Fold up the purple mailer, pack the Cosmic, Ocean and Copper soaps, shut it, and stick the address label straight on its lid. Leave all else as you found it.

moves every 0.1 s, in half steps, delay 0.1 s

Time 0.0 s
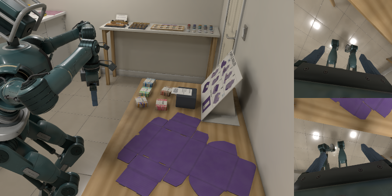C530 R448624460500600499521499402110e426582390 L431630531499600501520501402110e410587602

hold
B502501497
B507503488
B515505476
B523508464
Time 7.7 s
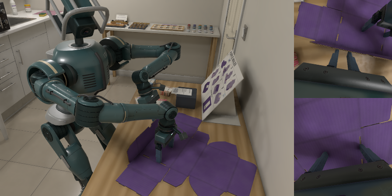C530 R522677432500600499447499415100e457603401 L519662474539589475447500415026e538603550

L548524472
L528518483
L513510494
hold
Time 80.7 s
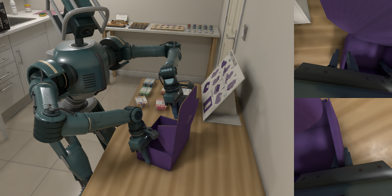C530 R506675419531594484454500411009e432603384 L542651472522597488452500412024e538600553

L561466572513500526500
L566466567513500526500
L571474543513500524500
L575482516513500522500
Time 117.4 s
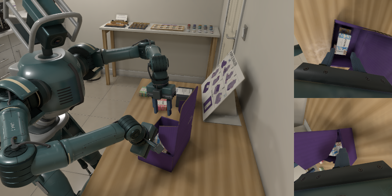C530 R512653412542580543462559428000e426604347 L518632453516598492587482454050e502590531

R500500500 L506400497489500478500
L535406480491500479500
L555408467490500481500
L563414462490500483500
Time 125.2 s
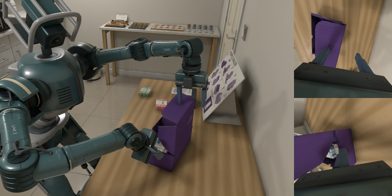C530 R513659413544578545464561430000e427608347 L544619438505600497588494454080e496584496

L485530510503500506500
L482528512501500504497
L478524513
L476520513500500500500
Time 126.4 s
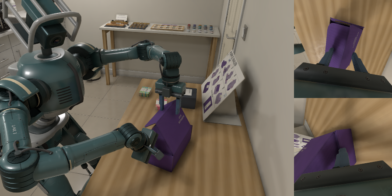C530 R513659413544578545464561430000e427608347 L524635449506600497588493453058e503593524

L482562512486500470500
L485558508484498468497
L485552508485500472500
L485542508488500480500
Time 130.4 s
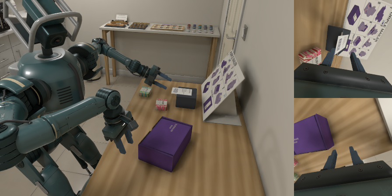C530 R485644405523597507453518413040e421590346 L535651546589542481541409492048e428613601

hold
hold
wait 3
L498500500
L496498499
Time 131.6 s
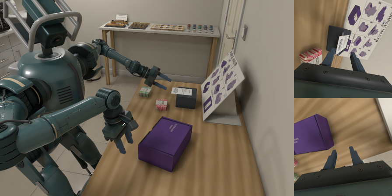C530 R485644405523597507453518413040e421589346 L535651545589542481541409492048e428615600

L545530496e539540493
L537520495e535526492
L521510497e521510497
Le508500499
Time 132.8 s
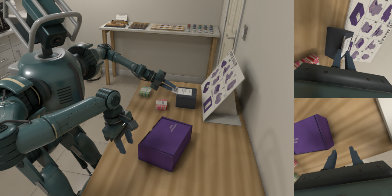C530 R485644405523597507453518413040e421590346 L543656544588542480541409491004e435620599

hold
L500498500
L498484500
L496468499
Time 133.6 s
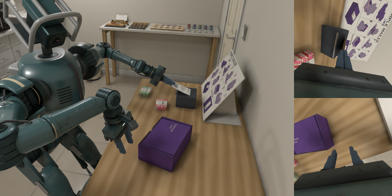C530 R485644405523597507453518413040e421590346 L543647544588542480541409491000e433617600

L498440500
L500456500
L502478500
L502492500
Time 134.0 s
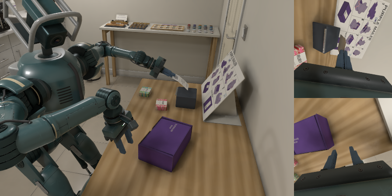C530 R485644405523597507453518413040e421589346 L542635545588542480541409491000e433616600

L500500500
hold
L499500496
L497500473
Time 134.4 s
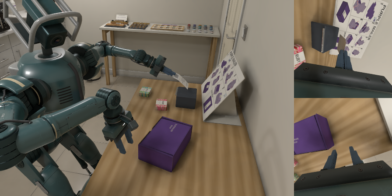C530 R485644405523597507453518413040e421589346 L542635544588542480541409491000e433616600

L497500447500504500500
R500500500 L493500412500506500500
L490500388500508500500
L488498371502510500500
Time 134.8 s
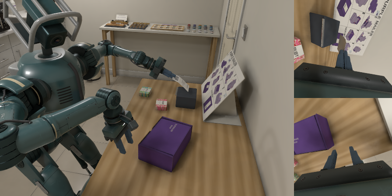C530 R485644405523597507453518413040e421589346 L542635535588542478541409490000e440614599

L486498369502510500500
L483500367500510500500
L479500366498510502500
L474500368500510502500
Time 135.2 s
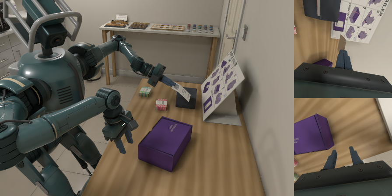C530 R485644405523597507453518413040e421589346 L538635504586542472540409487000e469600588

L468500371500510500500
L462500372500510500500e601460390
L456498373500510500500e590462380
L452498373500510500500e579468371
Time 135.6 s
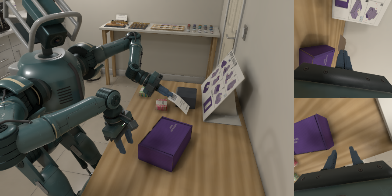C530 R485644405523597507453518413040e421590346 L531634477584542466539409484000e490591565

L449500375500512500500e563470367
L449500381500512500500e547474369
L451498391500510500500e532482377
L462500417
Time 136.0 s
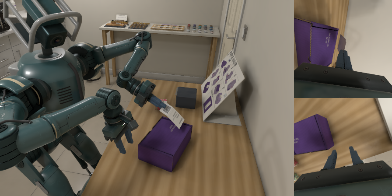C530 R485644405523597507453518413040e421590346 L520634452581542460538409482000e501586538

L475500442500504500500
L487500472
L495500489
hold
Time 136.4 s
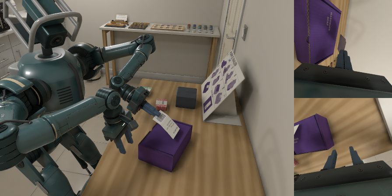C530 R485644405523597507453518413040e421589346 L515634442580542458537409481000e502586529

hold
hold
L504518497500502500500
L507536493500504500500
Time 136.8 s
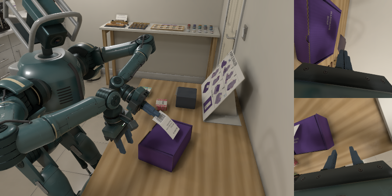C530 R485643405523597507453518413040e421589346 L515635441580542457537409481000e502587529

L507548493500504500500
L504546497500504500500
L498542500
L491538505
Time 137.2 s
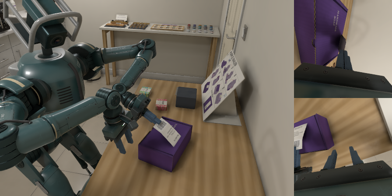C530 R485644405523597507453518413040e421590346 L516644440579542455537409480000e503593528

L489534507e502514488
L489534505e501490480
L489532505e496468465
L491528505e493458459
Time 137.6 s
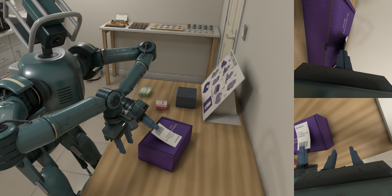C530 R485643405523597507453518413040e421589346 L514652442579542455536409480000e503592524

L496518503e494470471
Le497488490
hold
hold
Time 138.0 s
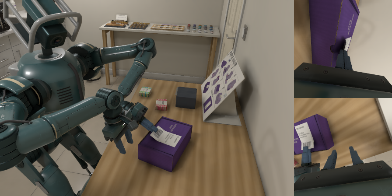C530 R485644405523597507453518413040e421590346 L513654442579542455536409480000e503588520

L500498500502498500514
L500496500
L500494500500500500500
L496494501
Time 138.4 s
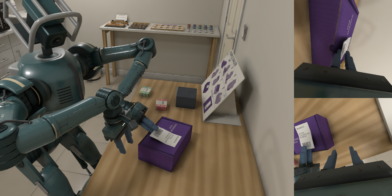C530 R485644405523597507453518413040e421590346 L513653442579542456537409479014e502588520

L485488508
L474484515502500502500
L478484511505498509500
L491490505512498520500
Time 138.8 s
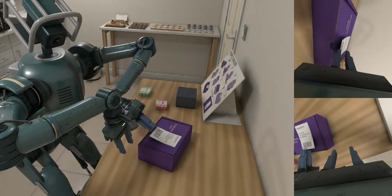C530 R485643405523597507453518413040e421590346 L510650444578545456539411478014e502586521

L507494495520496537500
L516494488526496550500
L522498483529496556500
L527506481529498558500
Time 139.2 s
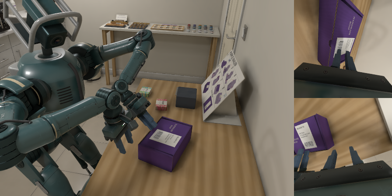C530 R485644405523597507453518413040e421590346 L512649443564569467561428467014e500580525

L531512482527500558500
L533514482527500558500
L533516482529500558500
L530516484527502556500
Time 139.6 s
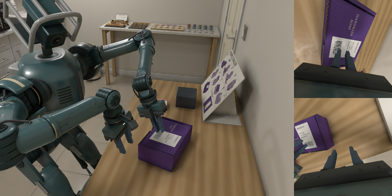C530 R485643405523597507453518413040e421590346 L519652438525596488585472456014e500581518

L522520487520502545500
L513524492513500528500
L506528497506500513500
L504528501502500502540
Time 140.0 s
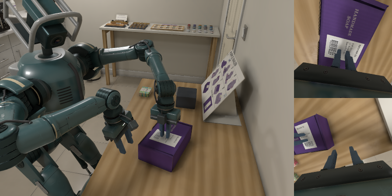C530 R485644405523597507453518413040e421590346 L522657436502600499589497454014e501589509

L502518502500500500540
L500514502500500500540
L498514502502500500540
L496516503502500500540
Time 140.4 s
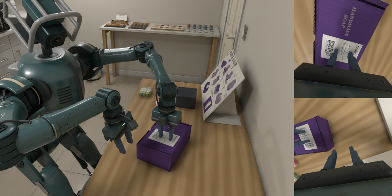C530 R485644405523597507453518413040e421590346 L523658436502600498589497454041e501589508

L498516502500500500540
L498516504500500500540
hold
L496516503
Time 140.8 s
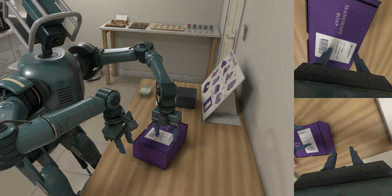C530 R485644405523597507453518413040e421590346 L523657436502600499589497454077e501589508

hold
hold
hold
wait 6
L498498502
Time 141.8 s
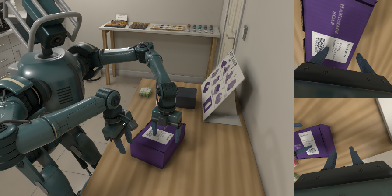C530 R485643405523597507453518413040e421590346 L523657436502600499589498454088e501589508

L496484503500500500488
L489476507498502498500
L478480513498504498500
L467492518498506498500
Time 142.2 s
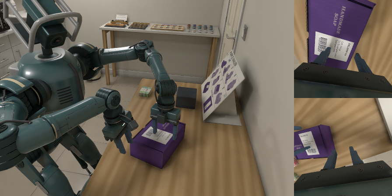C530 R485643405523597507453518413040e421590346 L521655437502600499588498453076e501588509

L465504522500506500500
L474514515
L487522506
L498526502
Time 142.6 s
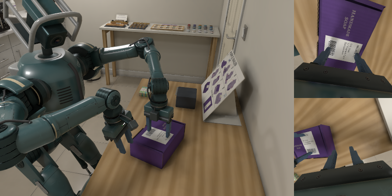C530 R485643405523597507453518413040e421590346 L515656441502600499586497450076e502587515

L500526502
L500518500
Le500502500
hold
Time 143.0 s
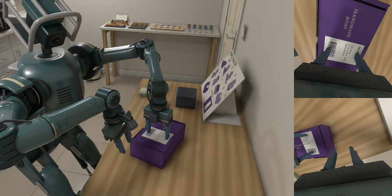C530 R485643405523597507453518413040e421589346 L515658441502600499586497450076e502587514

hold
hold
L500494500
L498466502
L489436509497500496500
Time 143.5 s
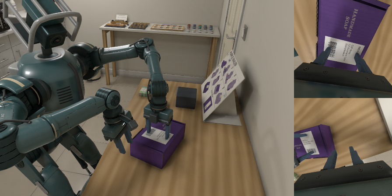C530 R485644405523597507453518413040e421590346 L515657441502600499586498450076e501586514

L475420521495500491500
L455422539492500487500
L437428554490500485500e476440580
L426430561490500483500
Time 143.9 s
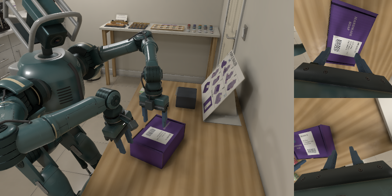C530 R485644405523597507453518413040e421589346 L508641447509599495586489450076e498575527

L428434559490500481500
L444450547492500485500
L461466533495500491500
L482484516499500496500
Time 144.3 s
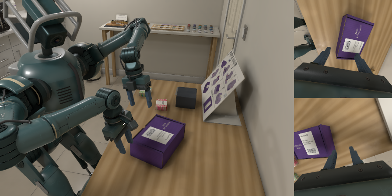C530 R485643405523597507453518413040e421589346 L495629458521597487584475451076e493567540

L493494505
hold
hold
hold
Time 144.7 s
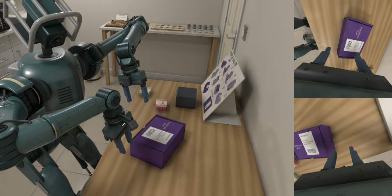C530 R485644405523597507453518413040e421589346 L494627459523597487583474451076e492567541

hold
hold
hold
hold
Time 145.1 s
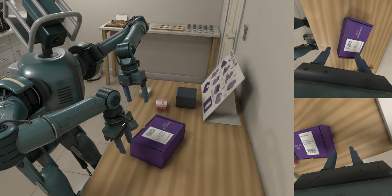C530 R485643405523597507453518413040e421589346 L494627459522597487583474451076e492567540

hold
hold
hold
hold
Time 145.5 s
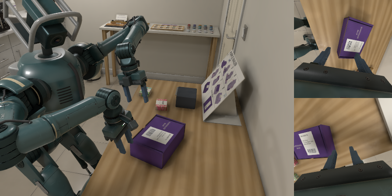C530 R485643405523597507453518413040e421589346 L494627459522597487583474451076e492567540

done
